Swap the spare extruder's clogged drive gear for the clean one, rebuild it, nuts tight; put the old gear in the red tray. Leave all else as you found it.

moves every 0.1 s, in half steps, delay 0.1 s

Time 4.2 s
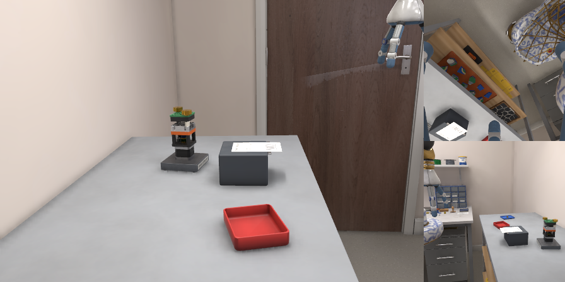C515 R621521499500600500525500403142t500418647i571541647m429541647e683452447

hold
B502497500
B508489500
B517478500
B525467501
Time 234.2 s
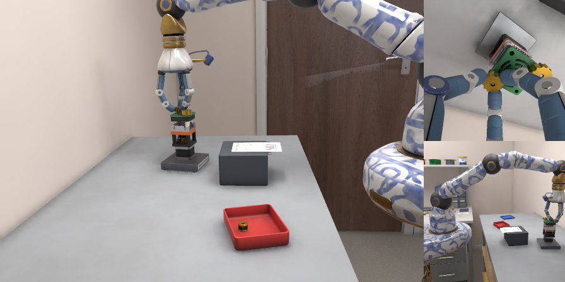C515 R474542498500600500456500410019t500481646i514508646m485509646e551474472

R502498501501614498500
R502498501501614498500
R502498501499612498500
R502498501499612498500
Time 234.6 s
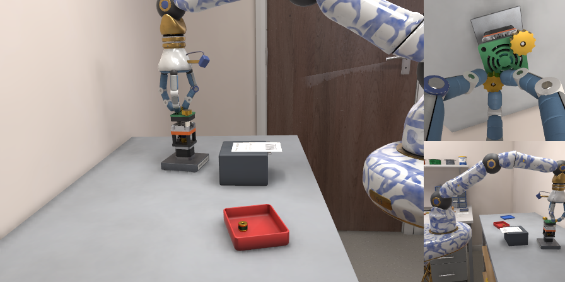C515 R474542498500600500404500472019t500482646i514509646m485510646e550474469

R502498501499612498500
R504498501501612498500
R504498501501614498500
R504498499501614498500
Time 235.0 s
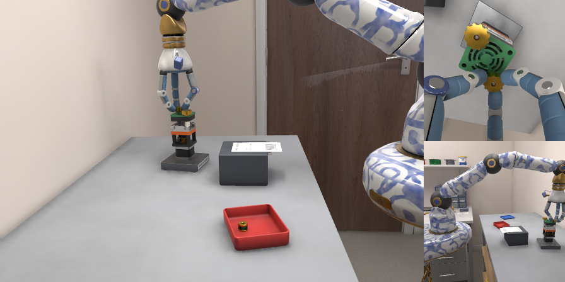C515 R474542498500600500415500553019t500482646i514509646m486510646e548474466

R504498499499612498500
R504498499500612500500t500509496m511488493
R503498497500612500500
R503498497499612498500
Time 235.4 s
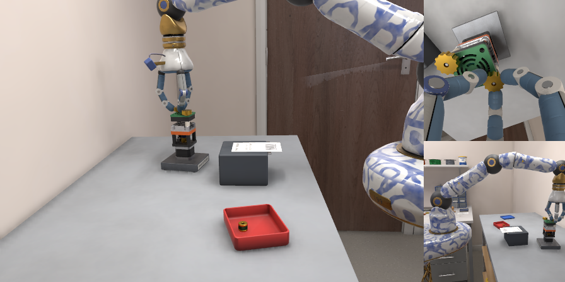C515 R474542498499600500472500596019t500482646i515508646m486510646e547474463

R501498498499614498500
R501498498501614498500i485494492
R501498496501604498500
R501498496500592500500
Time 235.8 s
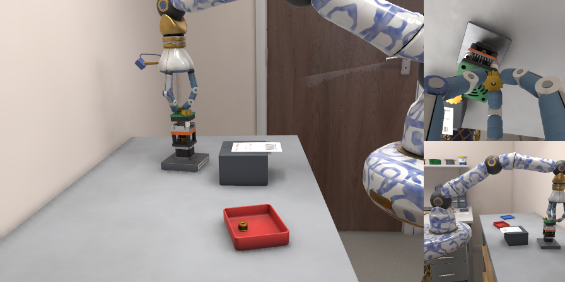C515 R474542499500600500559500581019t500481646i515508646m486509646e545476460

R501498496500578500500
R501498496500564500500
R499498498500550500500
R499498496500542500500
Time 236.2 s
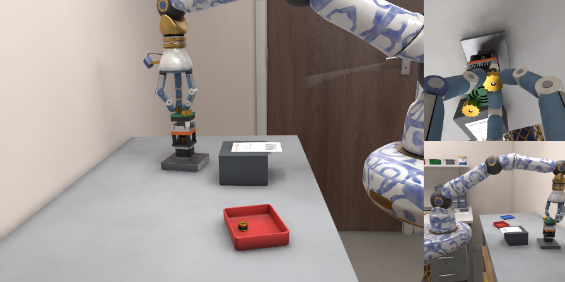C515 R474542498500600500590500543019t500481646i515508646m486509646e545476458

R499498496500532500500i484496493m510488494
R499498498500524500500
R499498498500516500500
Ri484496492m509487493
